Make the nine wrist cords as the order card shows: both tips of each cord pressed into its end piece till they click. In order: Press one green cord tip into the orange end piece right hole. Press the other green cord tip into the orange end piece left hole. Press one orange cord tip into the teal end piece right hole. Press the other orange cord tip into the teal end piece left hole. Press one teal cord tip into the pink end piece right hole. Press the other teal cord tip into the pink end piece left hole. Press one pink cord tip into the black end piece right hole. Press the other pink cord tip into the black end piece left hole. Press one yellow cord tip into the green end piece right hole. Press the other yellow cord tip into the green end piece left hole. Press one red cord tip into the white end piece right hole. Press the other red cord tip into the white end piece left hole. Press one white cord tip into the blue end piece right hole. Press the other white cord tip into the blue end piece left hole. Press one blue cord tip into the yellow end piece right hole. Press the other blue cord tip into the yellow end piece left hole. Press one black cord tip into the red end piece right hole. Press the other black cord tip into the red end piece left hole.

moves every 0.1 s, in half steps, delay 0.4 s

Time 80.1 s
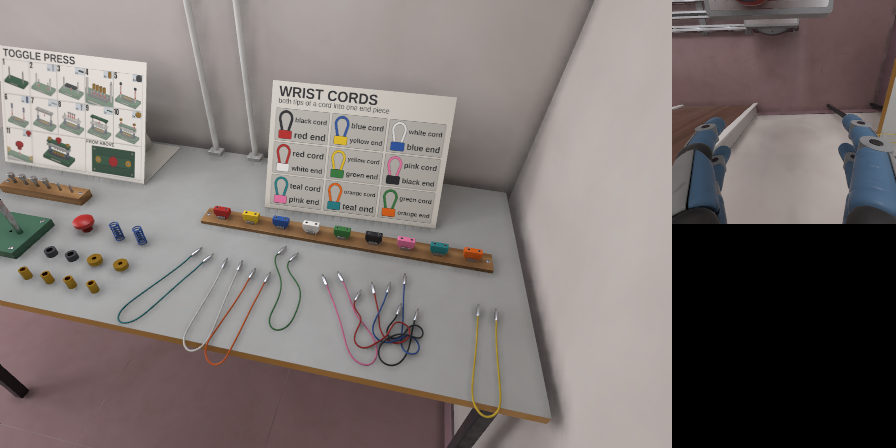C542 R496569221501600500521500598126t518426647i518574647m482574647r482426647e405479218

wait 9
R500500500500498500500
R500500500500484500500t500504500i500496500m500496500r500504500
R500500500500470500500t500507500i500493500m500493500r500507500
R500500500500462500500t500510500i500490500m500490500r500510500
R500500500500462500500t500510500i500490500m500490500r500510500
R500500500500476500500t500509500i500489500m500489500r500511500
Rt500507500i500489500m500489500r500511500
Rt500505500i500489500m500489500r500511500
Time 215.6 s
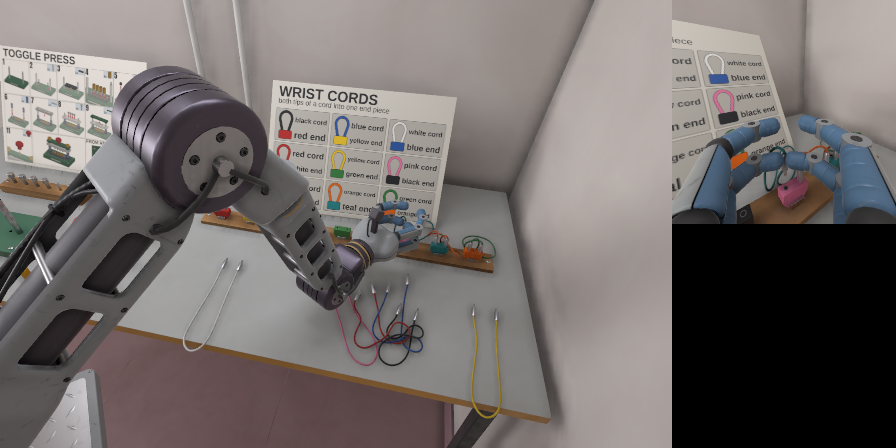C542 R546630403568500573573500432019t518489641i518524646m482509631r482491631e472546328

R500516500
hold
hold
hold
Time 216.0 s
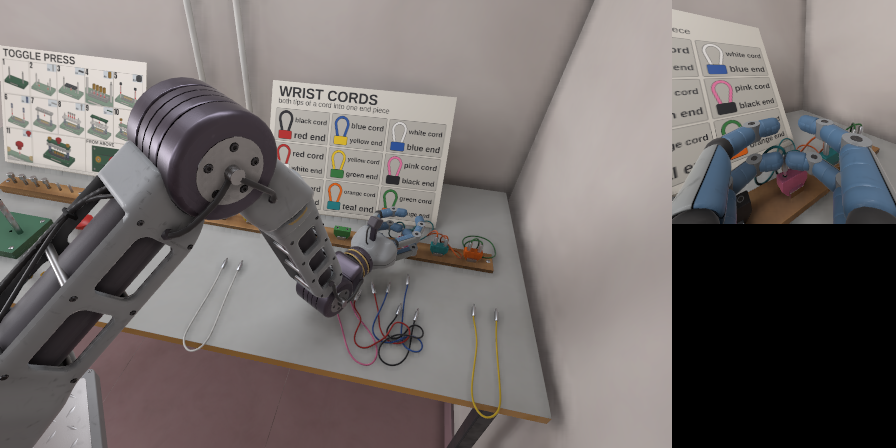C542 R546634402568500573573500432019t518489641i518524646m482509631r482491631e474548329

R500516500
R500522500
R500524500
R500524498
hold
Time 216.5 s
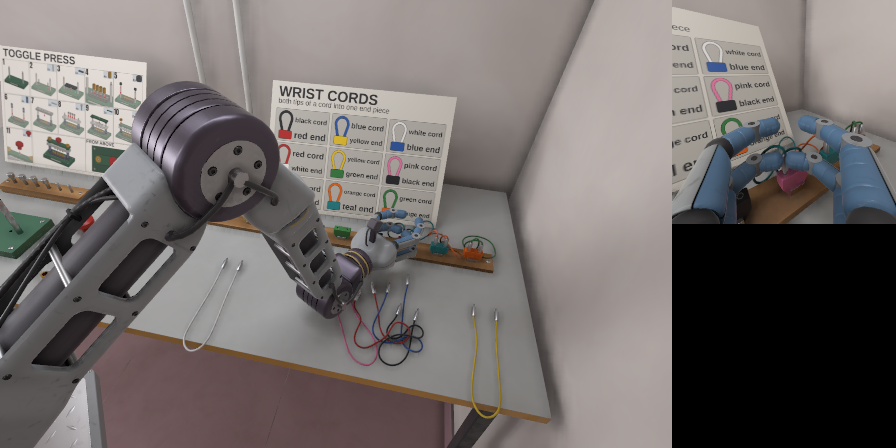C542 R546635402568500573573500432019t518489641i518524646m482509631r482491631e474549330

hold
hold
R500508500t500501499m500477483r500523483
R500500500t500501500m500491495r500509495
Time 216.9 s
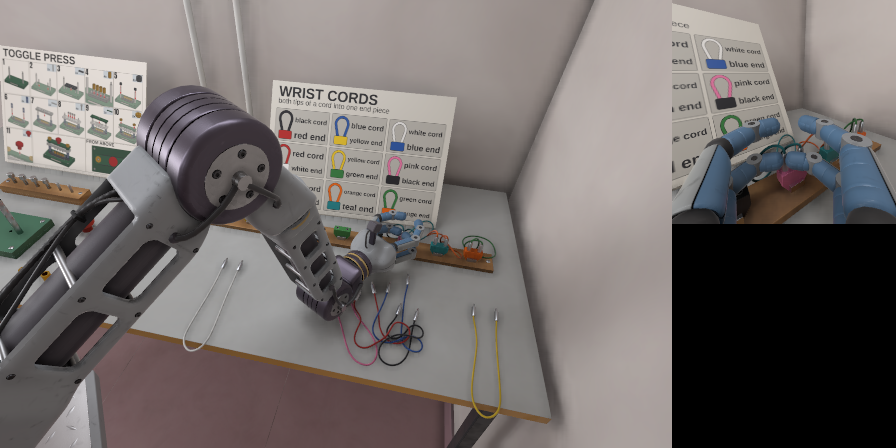C542 R546636402568499573573500432019t518489641i518524646m482509631r482491630e475551331

Rt500499500m500499500r500501500
Ri500501500m500501500r500499500
Rt500498500i500502500
R500500500t500498500m500501500r500499500
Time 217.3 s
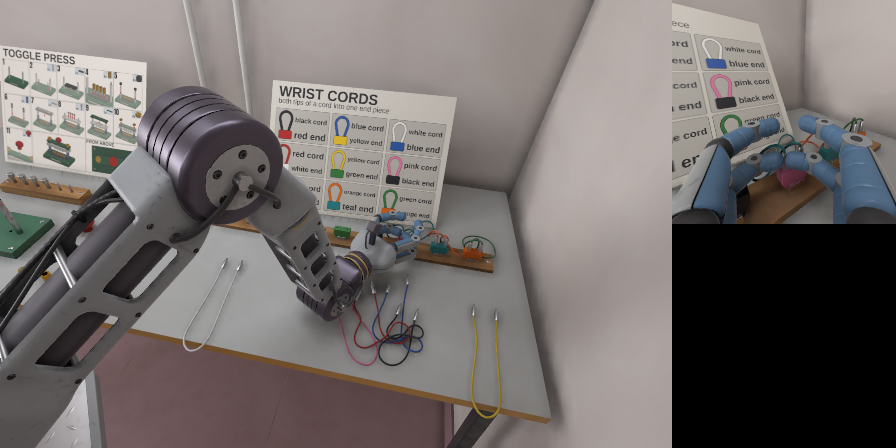C542 R546636402568500573573500432019t518489641i518524646m482509631r482491630e475550330

R500498498t500497499i500506501m500504500r500496500
R497496494t500496496i500513502m500509500r500491500
R488496488t500496493i500518501m500509499r500493500
R480494479t500495492i500516500m500505499
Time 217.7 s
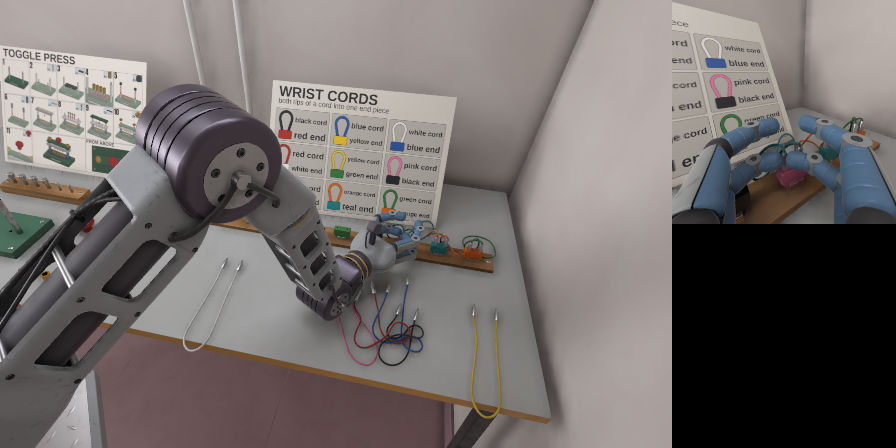C542 R545636402568500573573500432020t518488641i518524646m482510631r482490631e475550330

R481492481t500498494i500511499r500499500
R487492484
R487490486498500502500m500499500
R485486484t500501499i500500499
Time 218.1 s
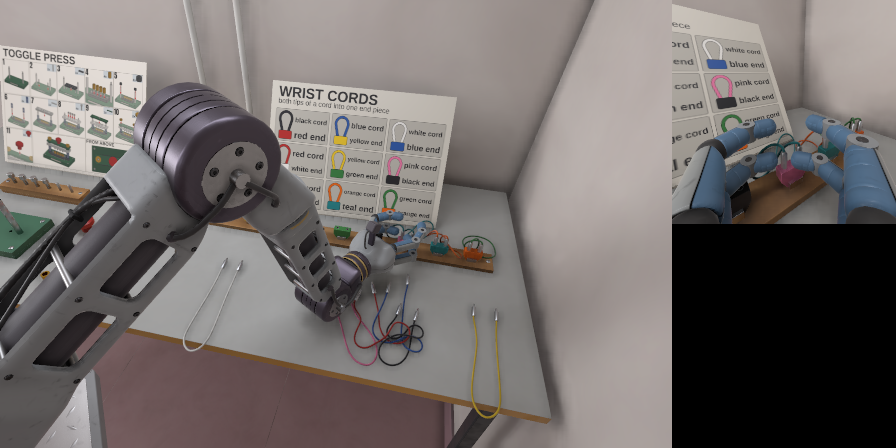C542 R544636401568500573573500432035t518484637i518535648m482516631r482484631e474549330

R481480485489500496500i500499500
R483482485478500490500i500498500
R484474489458498479500i500498499
R486474492442494469500i500497498
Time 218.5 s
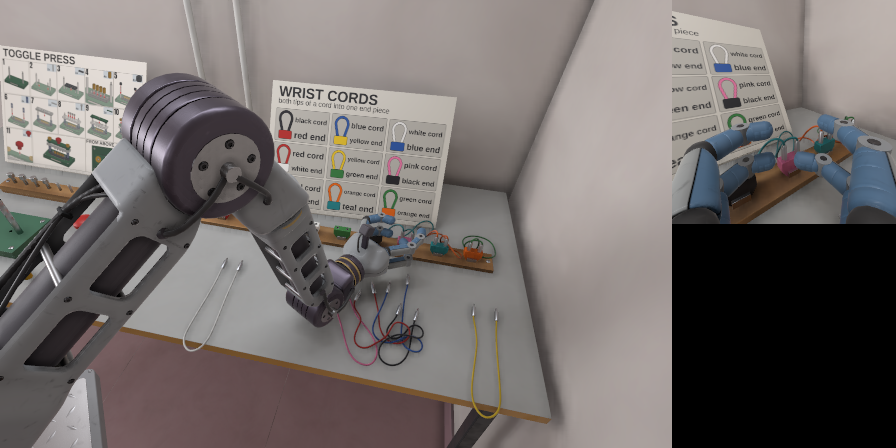C542 R541634397568501573573500432048t518482631i518546647m482518630r482483631e473546328

R487468494432492461500i500497497
R489470496430488461500i500497496
R487468498432486461500i500498496
R489468498432484461500i500498496
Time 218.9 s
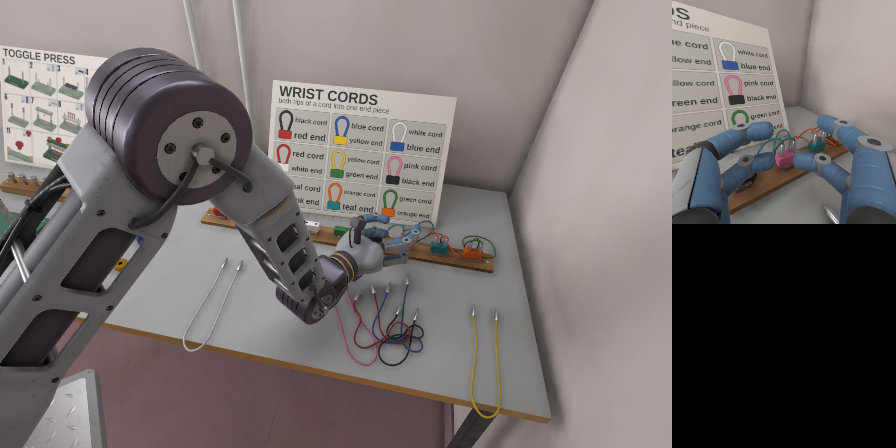C542 R538631394568507573573484433045t518483631i518544647m482517630r482483631e468539324

R489470498435480462500i500498496
R489468498435478462500i500498496
R487472498435474464500i500498496
R483472497435472464500i500498496
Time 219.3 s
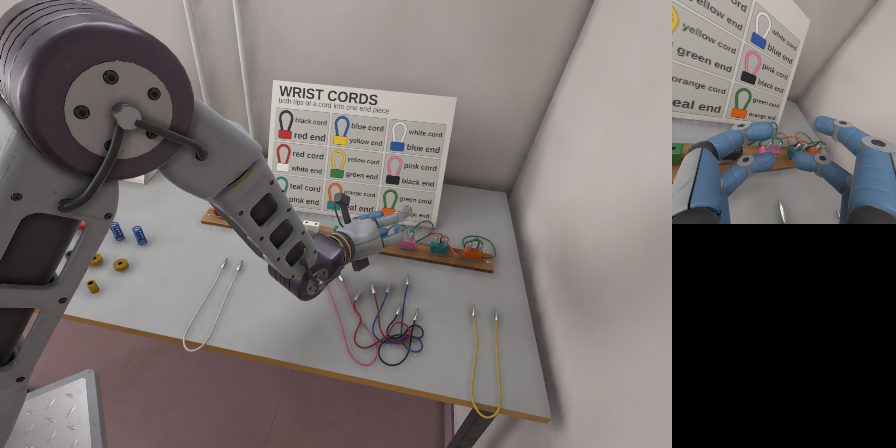C542 R535625393567522571566438457041t518483631i518540642m482517630r482483631e460528318

R481476493437468466500i500497496
R476480492438466468500i500497496
R476486492436464470500i500497496
R474490490436460470500i500498497
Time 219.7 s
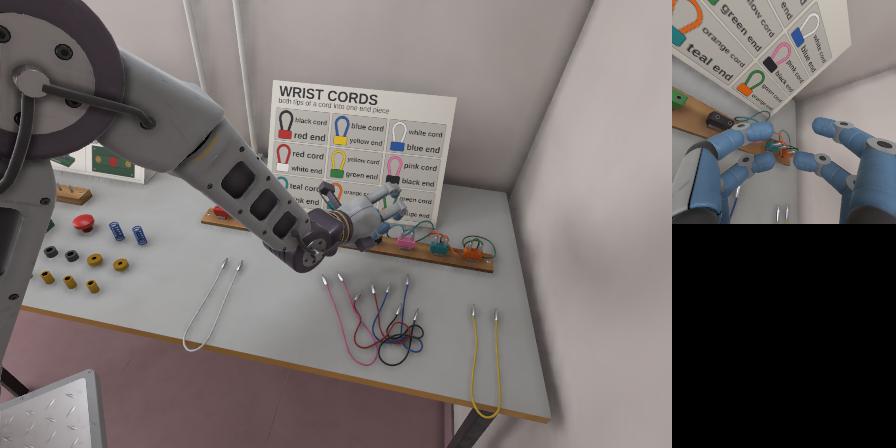C542 R533619393565536567548412501038t518483631i518537638m482517630r482483631e451521312

R474496490436454468500i500498498
R476500490436450468500i500498499
R474502490440456484500i500497499
R474502490448468503500i500497500
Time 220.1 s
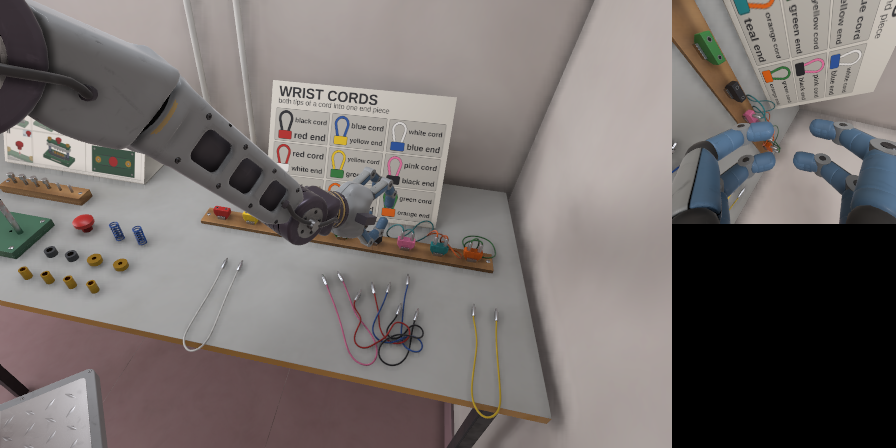C542 R528615391560550562522415548034t518483631i518533633m482517630r482483631e444515307

R476502490451462496500i500497500
R476506488450442480500i500497500
R476508488449432476500i500497500
R476508488450434482500i500496500
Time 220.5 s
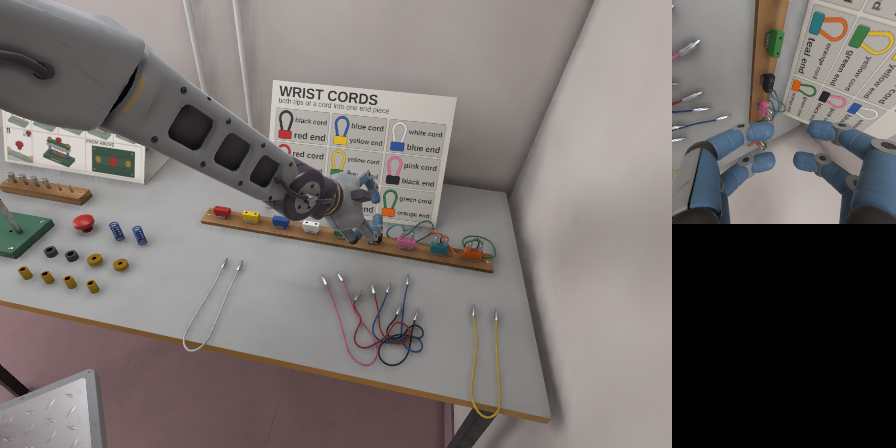C542 R523616389553565554487443581032t518483631i518531631m482517630r482483631e440513304

R476508490451436488500
R476510490454434492500i500497500
R476510490455432496500i500497500
R478510490457432499500i500497500
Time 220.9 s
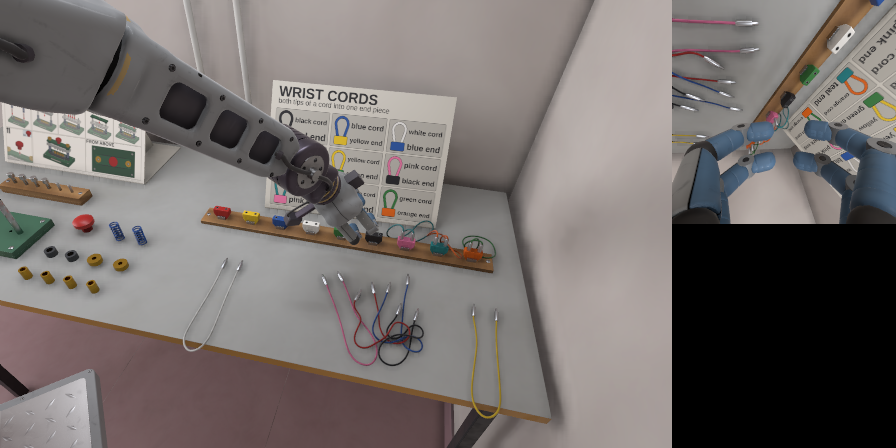C542 R517617386542579545453477585028t518483631i518528631m482517630r482483631e439512303

R478510490460430503500i500497500
R478510490462428504500i500497500
R476510490467426508500i500497500
R476510490469426511500i500497500
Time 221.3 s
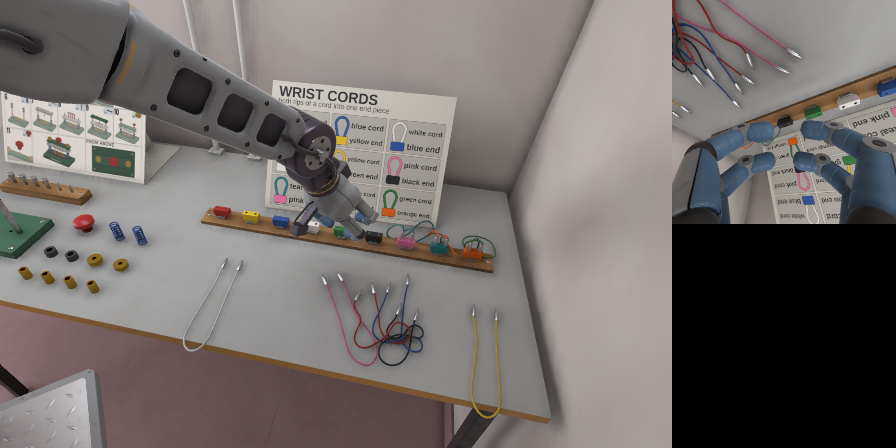C542 R512619384530589534419506558025t518483631i518524630m482517630r482483631e439513304

R480510489474430513500i500497500
R482510491478438512500
R489506494486460511500
hold
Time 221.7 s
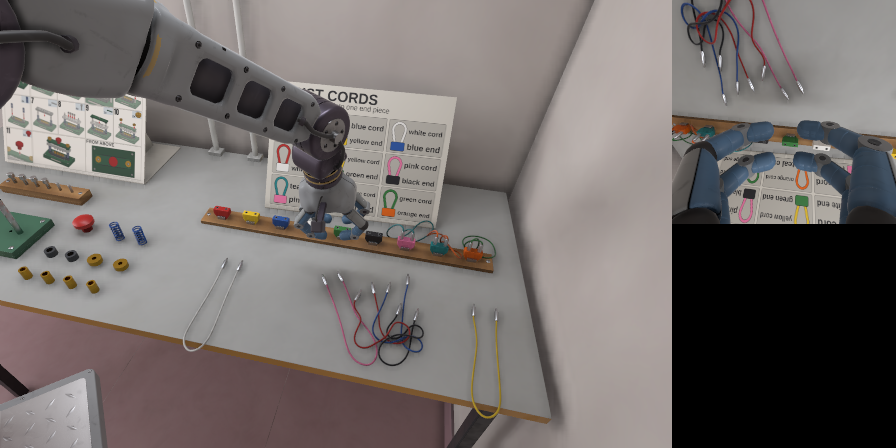C542 R507621381514597520401513509021t518483631i518520630m482517630r482483631e442515308

hold
R500500500500500500500
hold
R498500500500496500500
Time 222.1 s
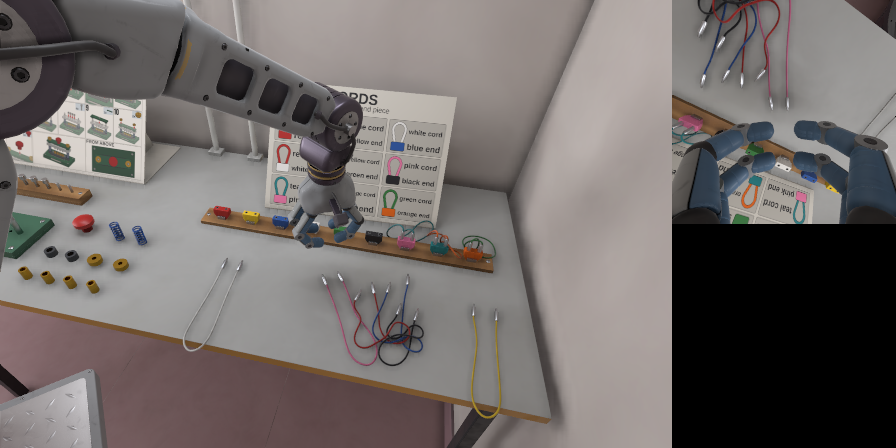C542 R503623379501600507406503467019t518483631i518518630m482517630r482483631e446518312

R498502500498490502500
R496502499496488503500
R498502498496492503500
hold
hold
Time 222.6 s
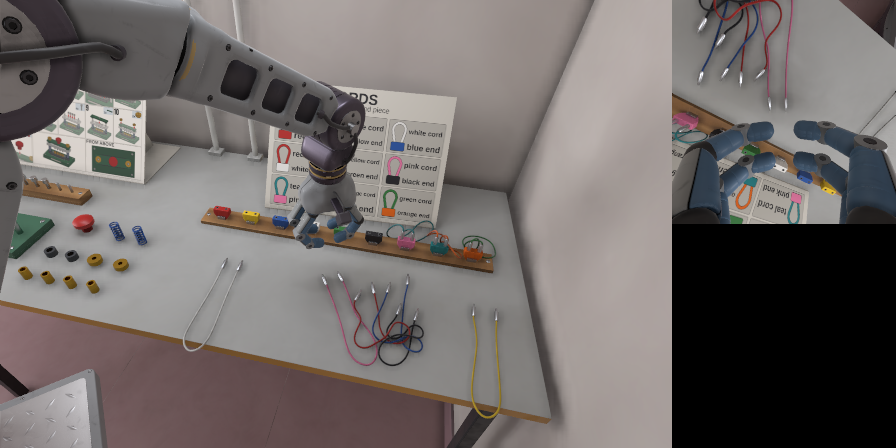C542 R503623379500600507407502464018t518483631i518518630m482517630r482483631e446519312

hold
hold
R501512496502500498500
R502530489506502497500
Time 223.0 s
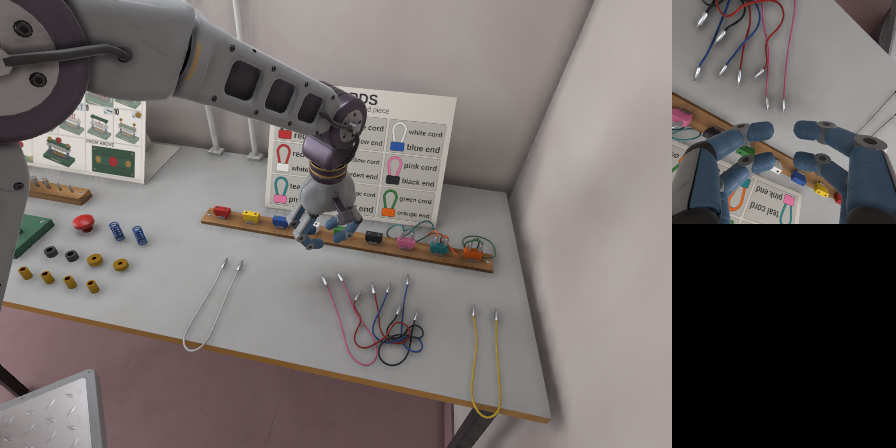C542 R502624379498600505409500459018t518483631i518518630m482517630r482483631e447519313

R505558479507504495500
R507582470505506495500
R507598470500504498500
R508596476496504503500
R504576487495502505500
R501550496497502505500
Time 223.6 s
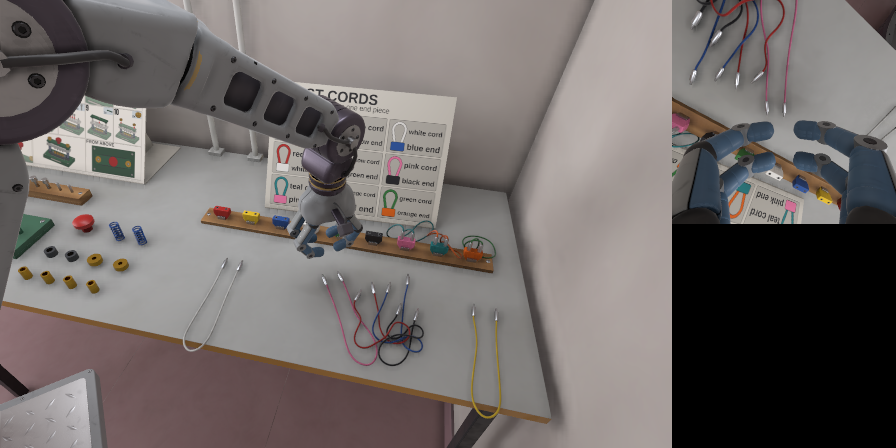C542 R503629377500600508408503461018t518483631i518518630m482517630r482483631e447519312

R500532500498500502500
R500526500
R500520500
R498514500
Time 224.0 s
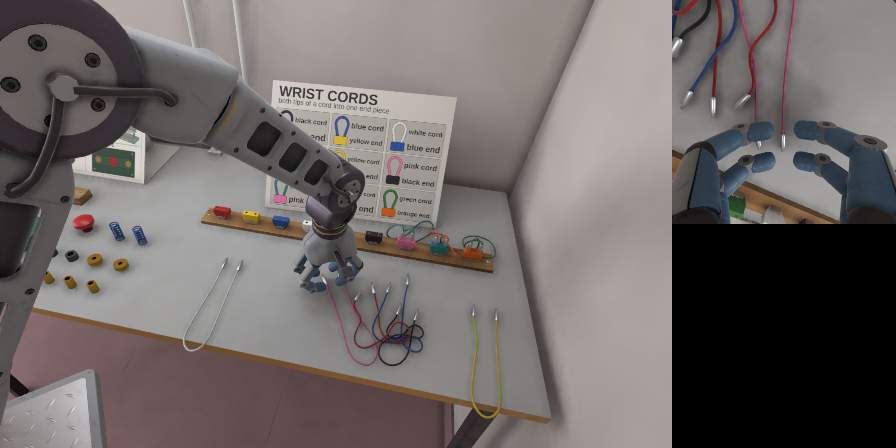C542 R504648372499600506407501463018t518483631i518518630m482517630r482483631e454524317

R493506497
R487502494
R485502494
R485502494
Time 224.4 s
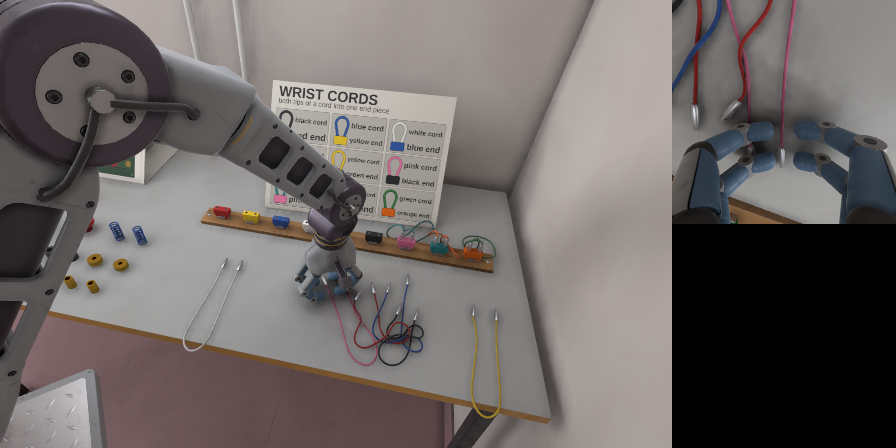C542 R504654372498600505407500463018t518483631i518518630m482517630r482483631e457527319

R485502493
R485502493
R489502496
R496502499
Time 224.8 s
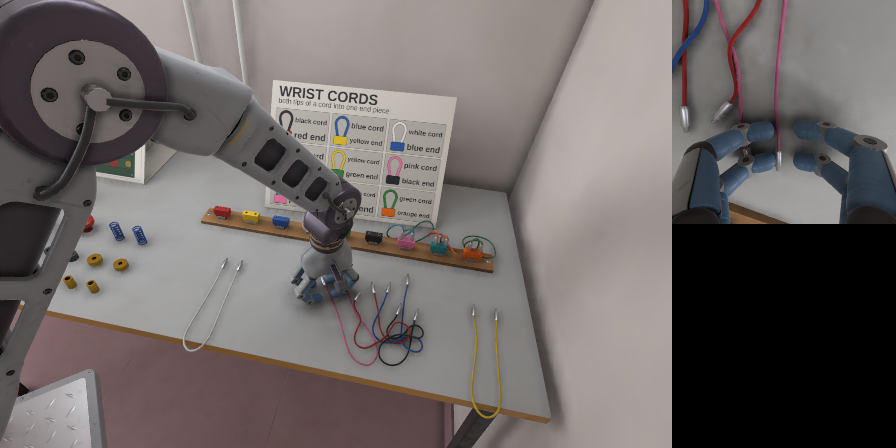C542 R502654371498600506407501463018t518483631i518518630m482517630r482483630e456527319

R504502501
R511502504i500500501
R509504505t501499501
R504506501
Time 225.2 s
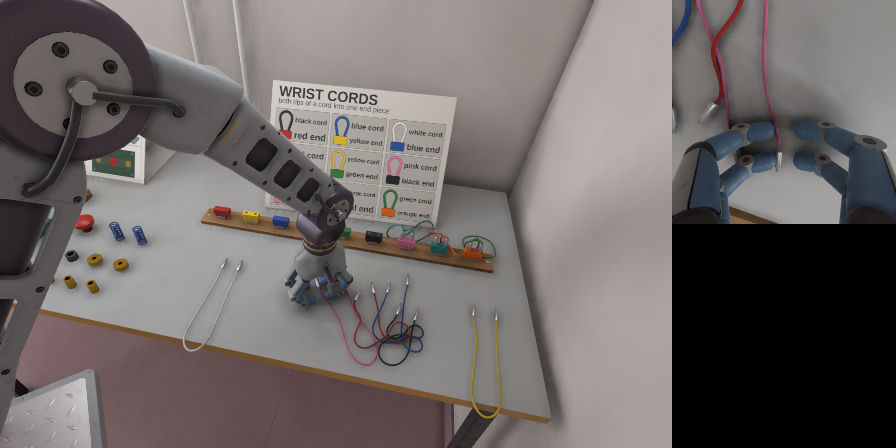C542 R500654370498600505407500463018t518483630i518517630m482517630r482483630e454525318

hold
R502506500
hold
Rt500498502
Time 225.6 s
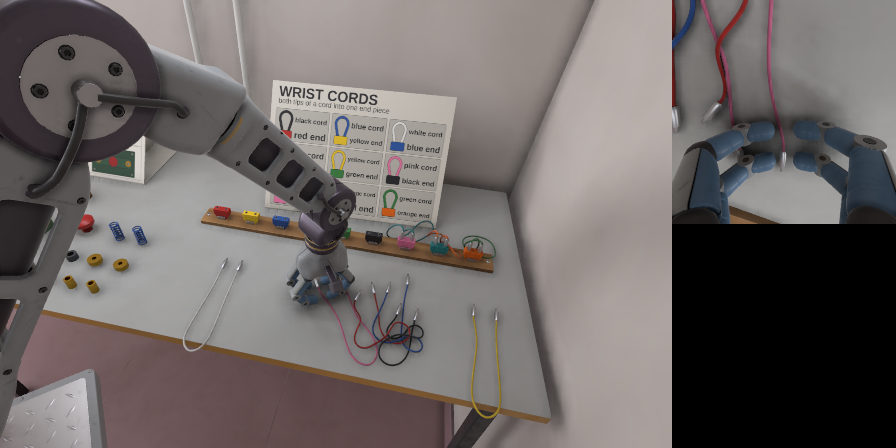C542 R501655370498600505407500463017t518484630i518517630m482517630r482483631e455526319

hold
Ri500501502
hold
Rt499501501i500498501m500498500r500502500
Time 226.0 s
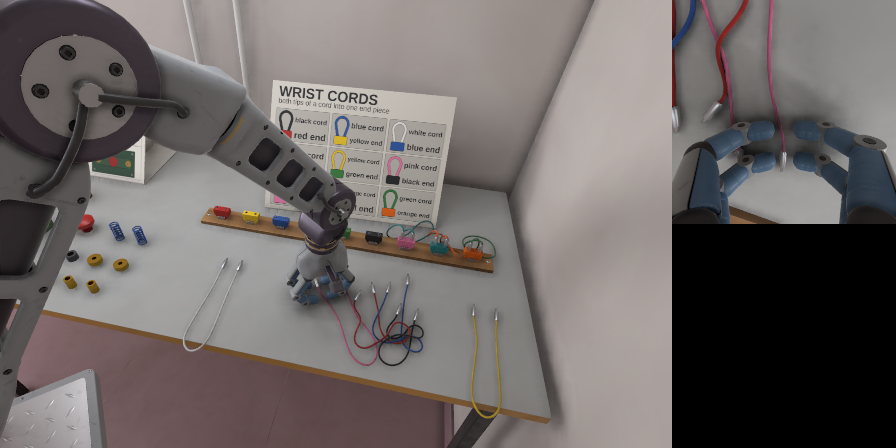C542 R501655370498600505407500463017t519484630i518517630m482517630r482483631e455526319

Rt499504501i500496501m500495500r500505500
hold
Ri500496500m500495500r500505500
Rt500503501i500496501m500495500r500505500
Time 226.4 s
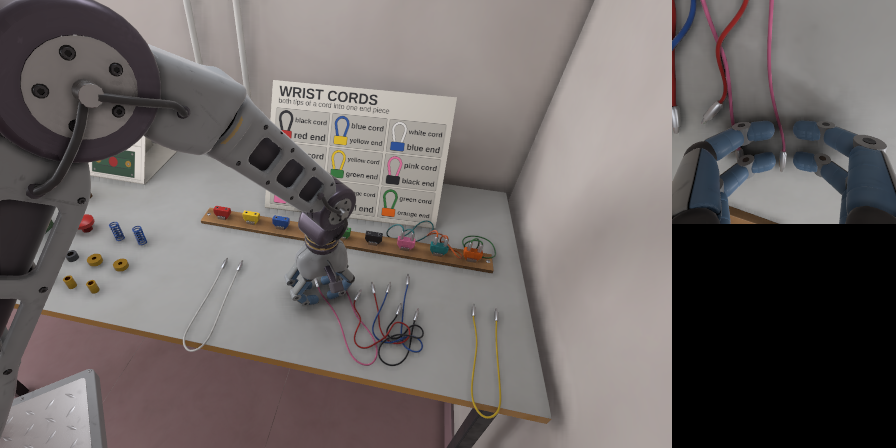C542 R501655370498600505407500463017t519484630i518517630m482517630r482483631e455526319

Ri500496501m500495500r500505500
R500506500t500502501i500496501m500495500r500505500
Rt500503501i500496501m500501500r500501500
Rt500503501i500496501m500501500
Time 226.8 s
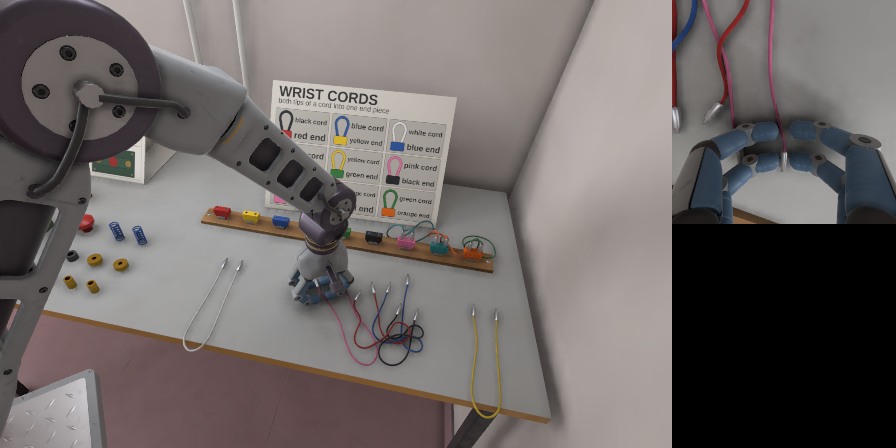C542 R501655370498600505407500463009t518488630i518513630m482512630r482487631e455526319

Rt500503500i500496500r500500499
Rt500503501i500496501
Rt500503501i500496501
Ri500495500
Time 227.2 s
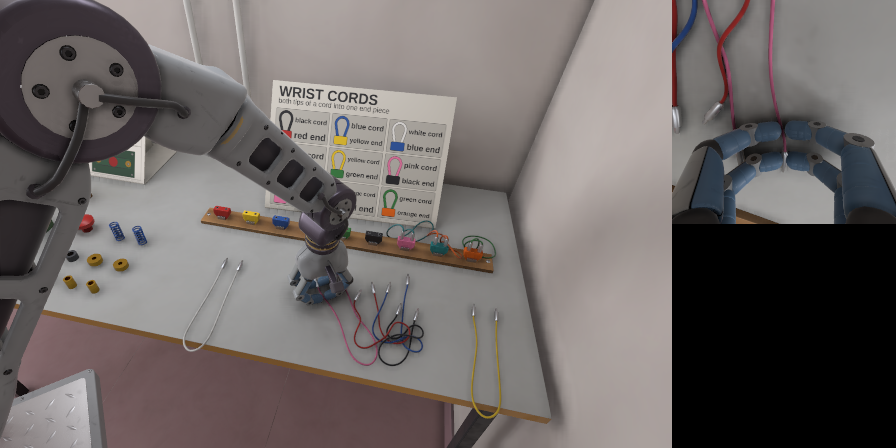C542 R501655370498600505407500463002t518490630i518509630m482510631r482490631e455526319

Rt500500499i500498499m500498499r500501499
Rt500502498i500495497m500494497r500505498
Rt500504497i500493496m500492496r500507497
hold
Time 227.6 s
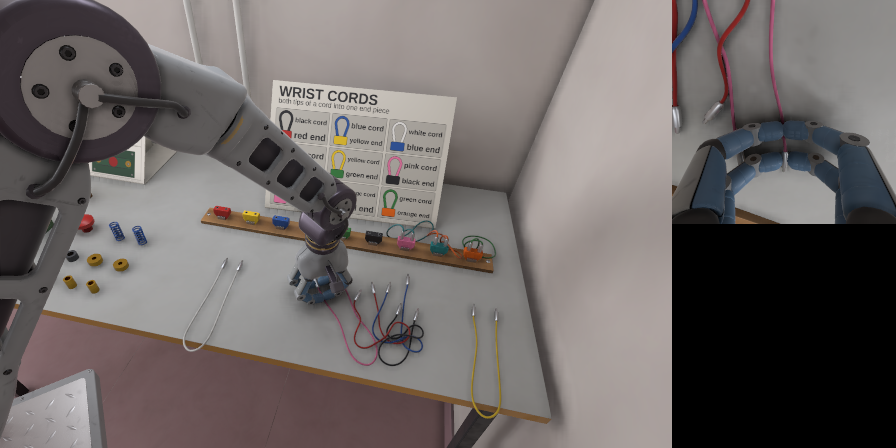C542 R501654370498600505407500463000t518493631i518506631m482511631r482490630e455526319

R500502500
R500496500
R500490500
R502488500
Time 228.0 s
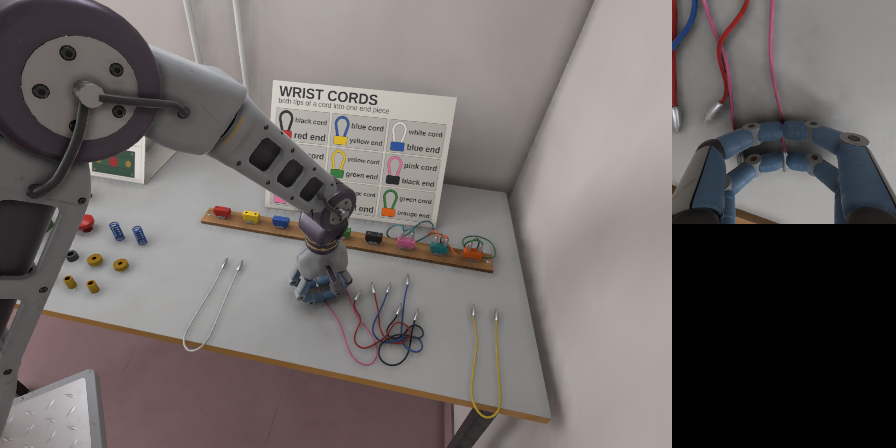C542 R501655370498600505407500463000t518493630i518506630m482509630r482491630e455526319

hold
R500496500
hold
hold
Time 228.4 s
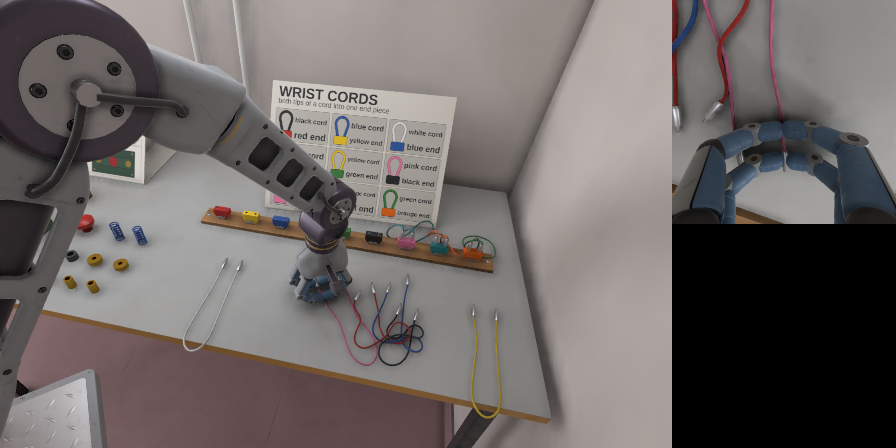C542 R501654370498600505407500463000t518493631i518506631m482509631r482491631e455526318

hold
R500492500
R500482500t500509494i500486491m500486492r500514492
R500474502t500511492i500483488m500483489r500517489
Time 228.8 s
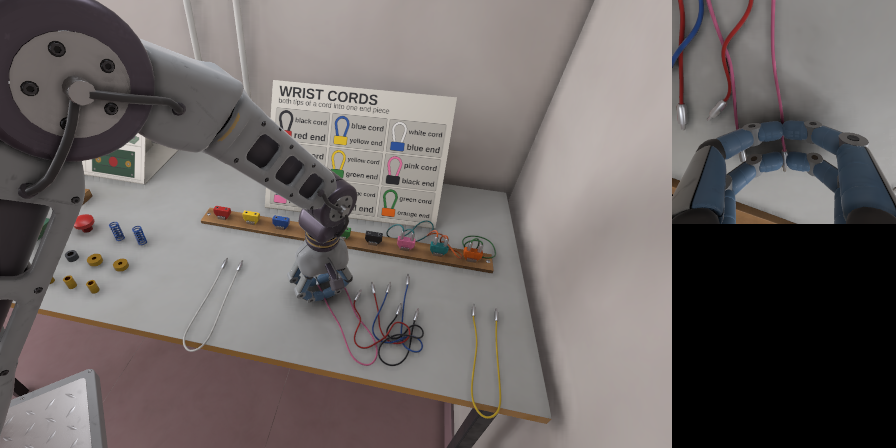C542 R501653370498600505407500463000t518493631i518506631m482509631r482491631e454525318

R502472502t500512492i500482487m500482488r500518488
R500470500t500513491m500481487r500519487
R500466498i500481486
R500466500t500513490i500480485m500480486r500520486
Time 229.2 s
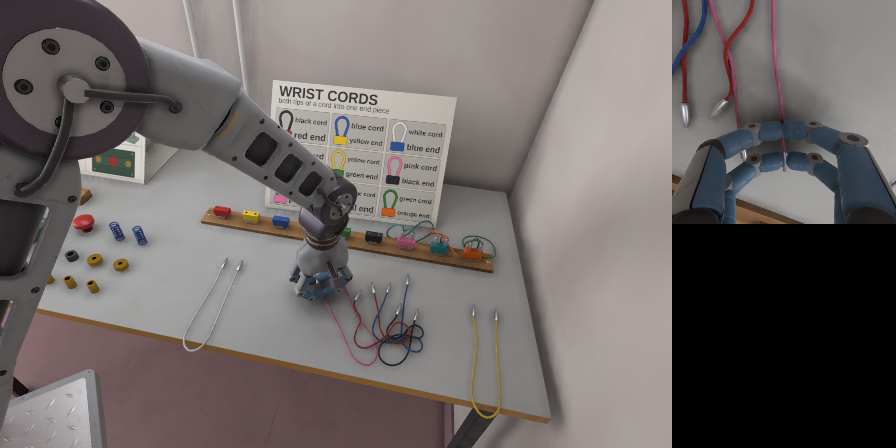C542 R501651370498600505407500463000t518493631i518506631m482509631r482491631e454524317

R500466500t500514490i500479484m500479485r500521485
R500466500t500514489m500478484r500522484
R500466500t500515489i500478483
R500468502i500477482m500477483r500523483
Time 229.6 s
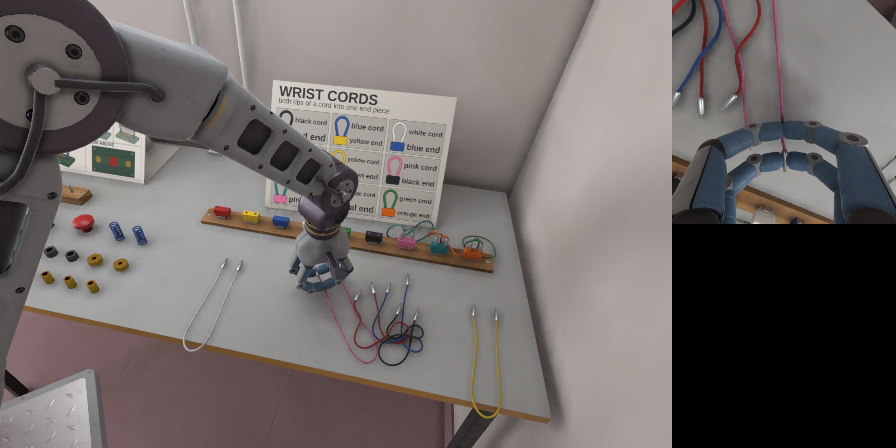C542 R501645370498600506407500463000t518493631i518505631m482509631r482491631e451522315

R500468500t500516488m500476482r500524482
R500470500i500476481
R500472500t500517487i500475480m500475481r500525481
R500476500i500475479m500474480r500526480
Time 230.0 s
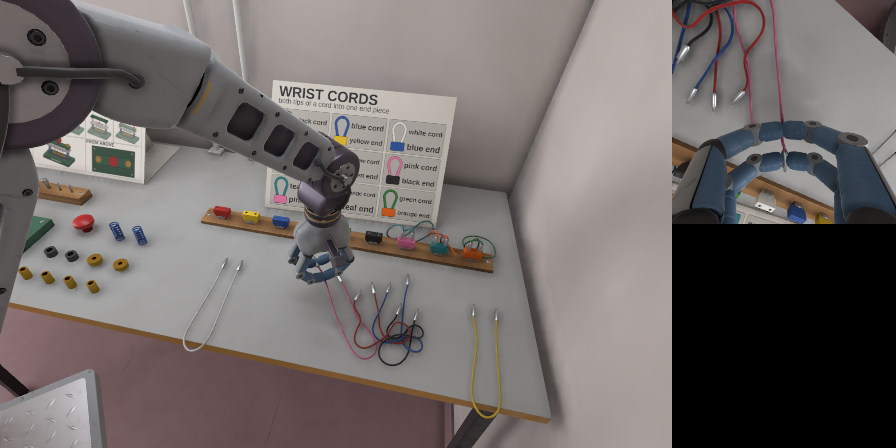C542 R501638370498600505407500463000t518493631i518505631m482509631r482491631e449520312

R500478500t500518485i500474478m500473479
R500484500r500527478
R500488500t501519485i500473477m500472478
Rt501519484i500472476m500472477r500528477
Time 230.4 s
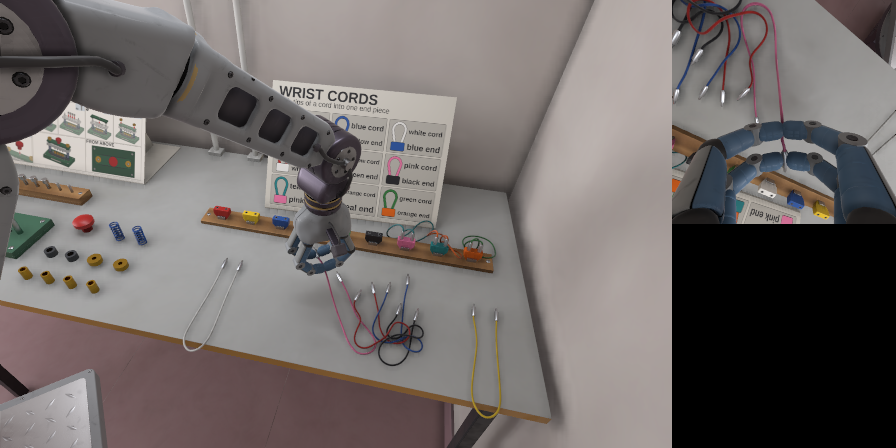C542 R501632370498600505407500463000t518493631i518505631m482509631r482491630e447518310

R500498500i500472475m500471476r500529476
Rt500520483i500471474m500470475
Rr500530475
Rt499521482i500471473m500469474r500530474
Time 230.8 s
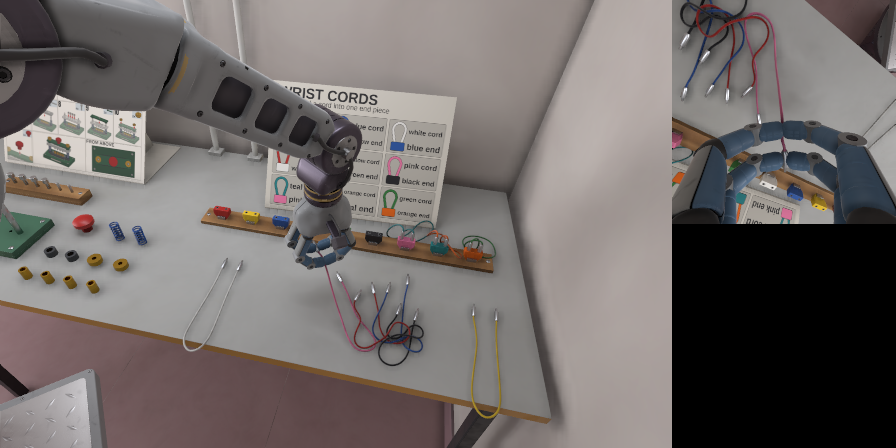C542 R501628370498600505407500463000t518494631i518505631m482509631r482491631e446517309

Ri500470473m500469473
Rt500521482
hold
hold
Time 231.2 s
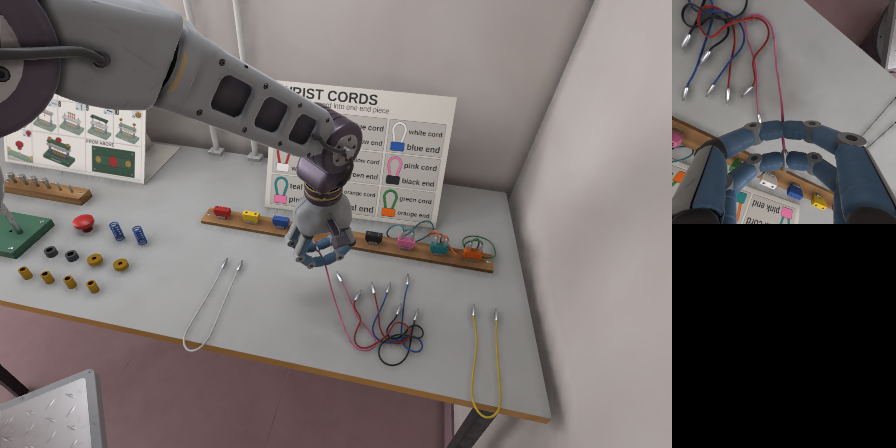C542 R501628370498600505407500463000t519494631i518505631m482509631r482491631e445517309

Ri500470472
R500500498t500518496i500486496r500531473
Rt500500509i500508507
Rt500495508i500509506
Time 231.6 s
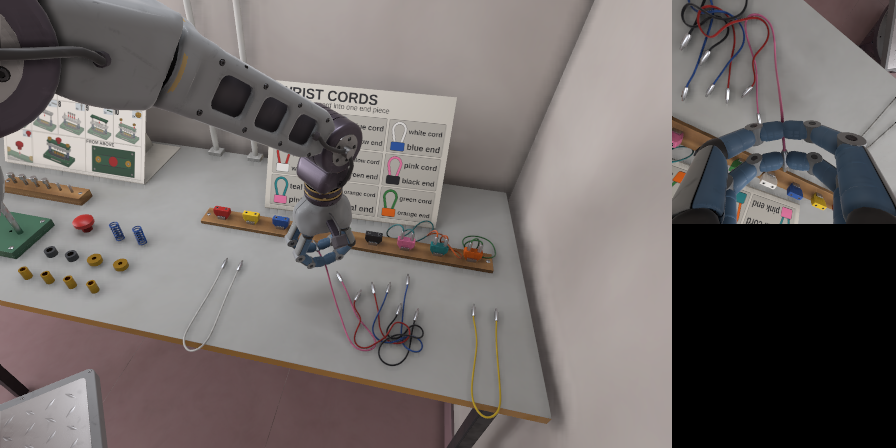C542 R501628370498600505407500463000t518494631i518505631m482509631r482491631e445517309

Rt500492506i500510506
Ri500508505
hold
Ri500505504
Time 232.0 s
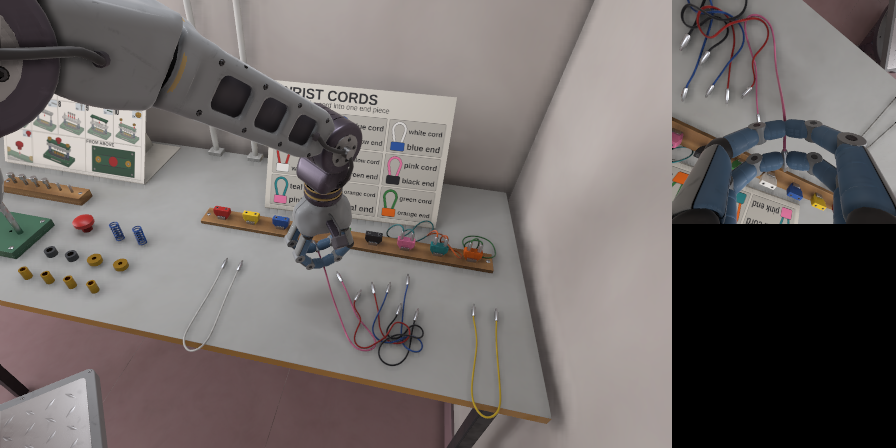C542 R501628370498600505407500463000t518497636i518508636m482509631r482491631e445517309

Ri500505504
hold
hold
hold
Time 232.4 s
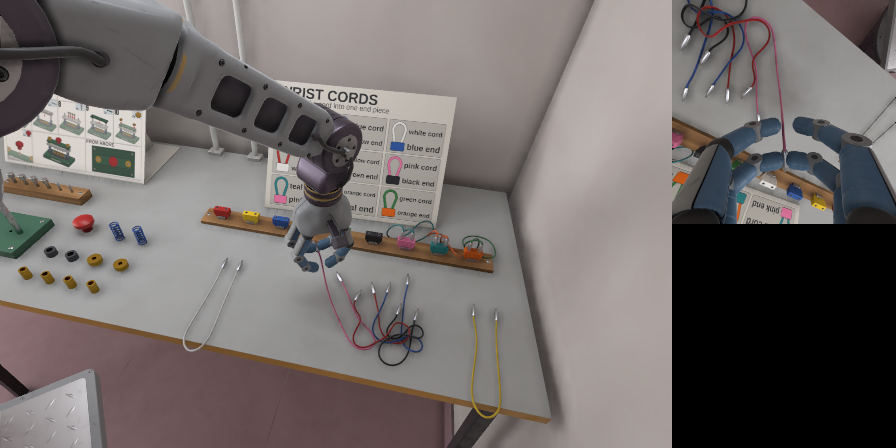C542 R501628370498600505407500463012t518489642i518518642m482509631r482491631e445517309

hold
hold
hold
hold
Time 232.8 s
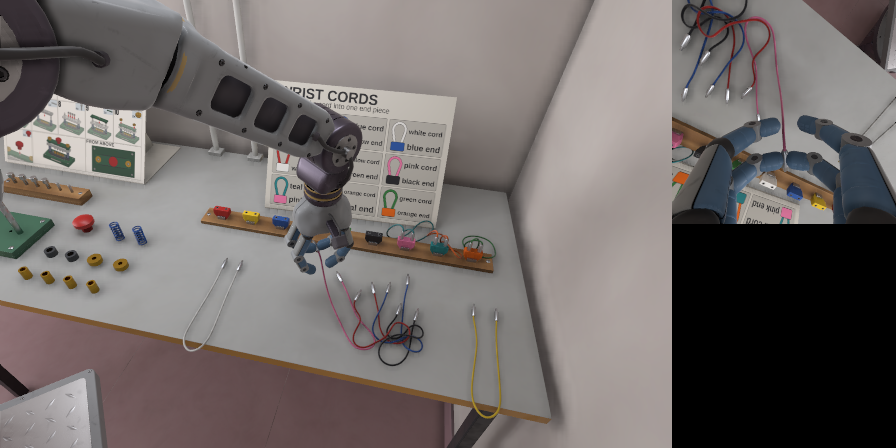C542 R501628370498600505407500463017t518489642i518523646m482509631r482491631e445517309

hold
hold
hold
R502496500500502500500
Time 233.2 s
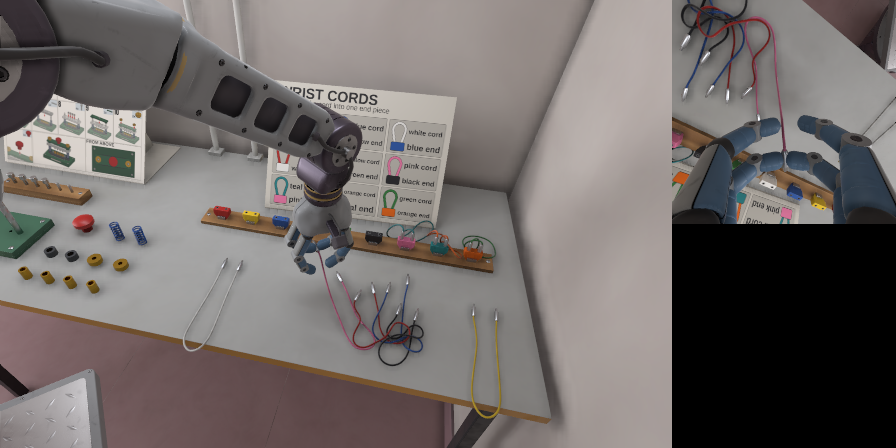C542 R501628370498600505407500463018t518489642i518523646m482509631r482491631e445517309

R509474490503514495500
R519446479509532492500
R528416465516560489500
R539398455522584488500
R538376447530596487500
R533364446536596488500
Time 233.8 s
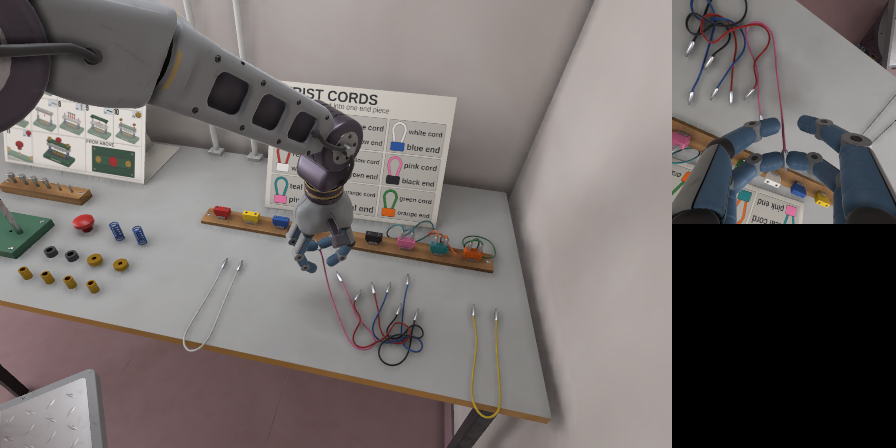C542 R502625369500600507405502469018t518489642i518523646m482509631r482491631e445516308

R522358460541592489500
R511364482543586493500
R502376514546576498500
R498388537549570502500
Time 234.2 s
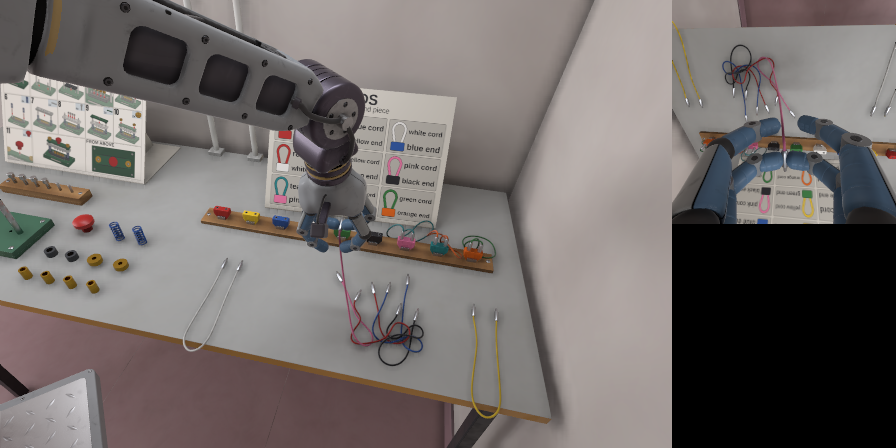C542 R509603360516597520404511527018t518489642i518523646m482509631r482491631e434508293

R497406553550566510500
R496420560551562514500
R498438557550560520500
R497446551551558524500
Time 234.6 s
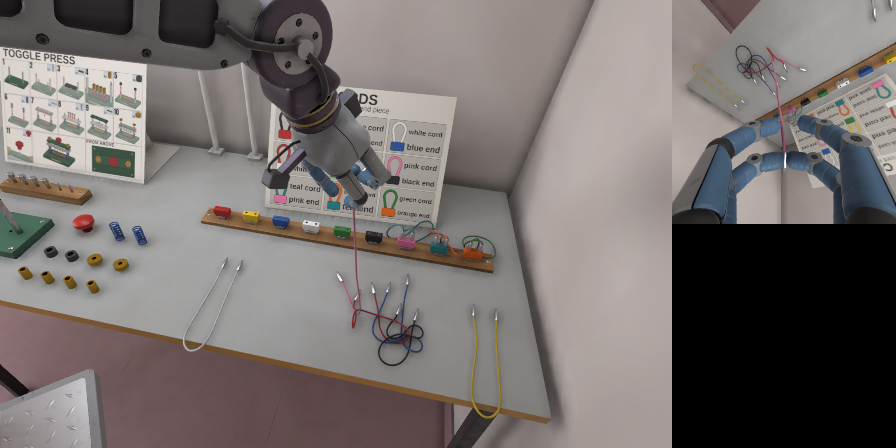C542 R512575359535587535435496576018t518489642i518523646m482509631r482491631e419504279

R497452539551558528500
R495454531554558529500
R497454521554560531500
R498454511554558533500
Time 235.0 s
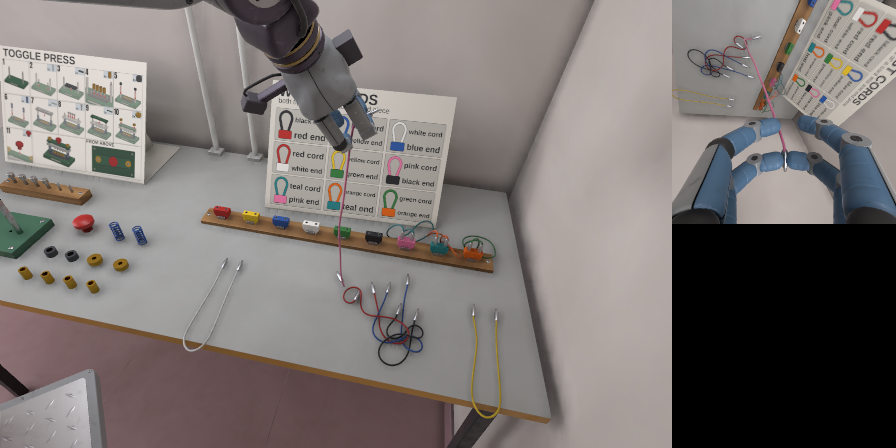C542 R511560370544577546475462589018t518489642i518523646m482509631r482491631e415503277

R491454497555558535500
R483458487555556537500
R476468476555554539500
R468476467555552539500
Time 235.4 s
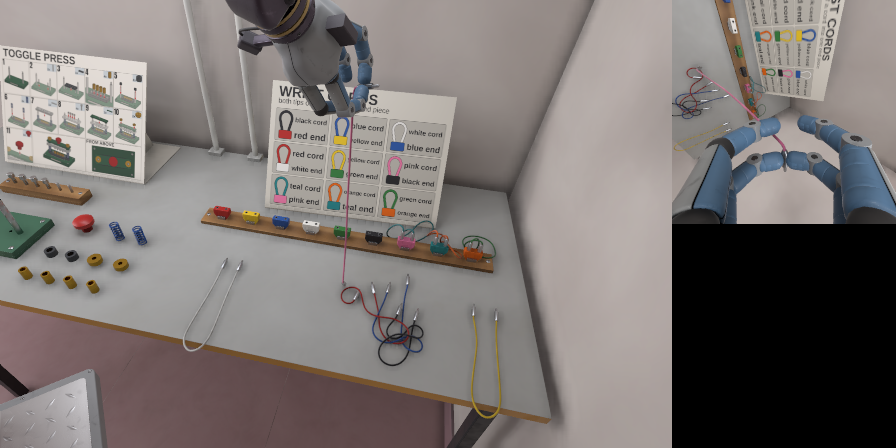C542 R511550376549568554521431569018t518489642i518523646m482509631r482491631e413503276

R458484456554552542500
R451488450554550543500
R446494446554550545500
R446498446556548545500
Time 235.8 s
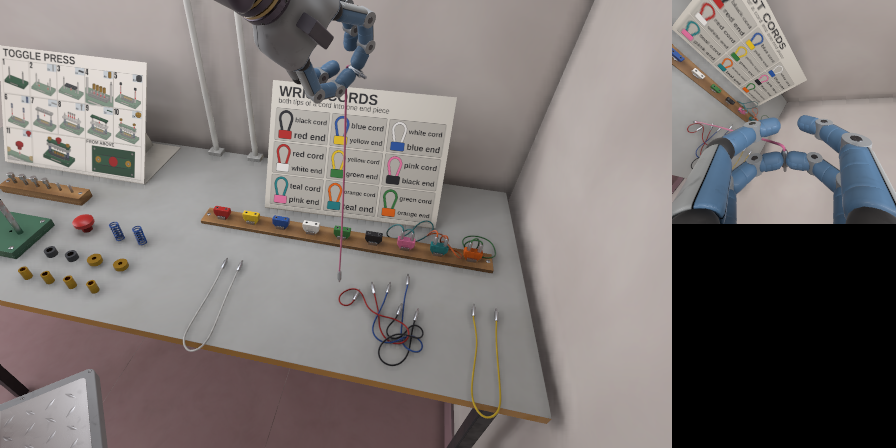C542 R507542373554560559559423524018t518489642i518523646m482509631r482491631e408503271

R448502446556546545500
R448502446556544545500
R448502446554538542500
R448500448547532537500
